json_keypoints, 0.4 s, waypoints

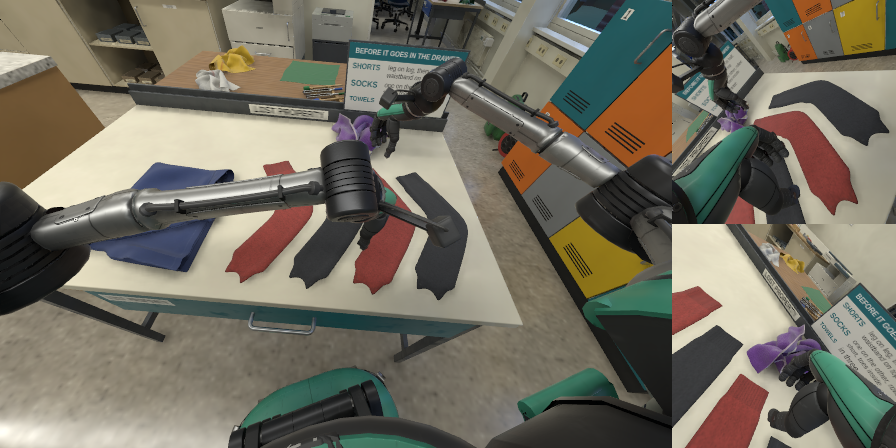R 635 -319 883, -1 0 -100, 99 15 -1, 41, tips 15 19 125, 21 75 125, 4 75 126, -13 76 121, -27 77 109. L 375 -179 883, 0 0 -100, -68 74 0, 42, tips 15 -19 124, 21 -75 125, 4 -76 125, -13 -76 122, -27 -79 109. Base. Head -17 41. Camera 163 -25 1226, 58 -22 -79, -29 -96 6
{"right": {"points": [636.8, -319.5, 1003.4, 605.0, -323.9, 883.7, 665.8, -314.8, 883.0], "thumb": [15.3, 18.8, 124.6], "index": [21.1, 75.2, 125.2], "middle": [4.1, 75.4, 125.7], "ring": [-12.8, 76.4, 121.4], "little": [-27.3, 77.5, 109.2]}, "left": {"points": [375.1, -179.9, 1003.4, 354.1, -156.8, 883.5, 395.7, -202.2, 883.3], "thumb": [15.3, -18.8, 124.0], "index": [20.9, -75.2, 125.0], "middle": [4.0, -75.5, 125.0], "ring": [-12.7, -76.4, 122.0], "little": [-27.5, -78.5, 108.8]}, "base": [0.0, 0.0, 0.000], "head": [-0.300, 0.720]}

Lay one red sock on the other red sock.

{"right": {"points": [629.9, -298.9, 941.7, 598.6, -303.2, 821.9, 659.8, -295.1, 821.5], "thumb": [15.4, 18.5, 124.6], "index": [21.1, 75.4, 125.3], "middle": [4.1, 75.6, 125.7], "ring": [-12.9, 76.5, 121.4], "little": [-27.4, 77.5, 109.1]}, "left": {"points": [354.7, -204.8, 942.5, 334.0, -181.0, 822.7, 375.0, -227.3, 822.3], "thumb": [15.4, -18.5, 124.0], "index": [20.9, -75.4, 125.1], "middle": [4.1, -75.6, 124.9], "ring": [-12.7, -76.2, 122.0], "little": [-27.4, -79.1, 108.7]}, "base": [0.0, -0.1, 0.000]}
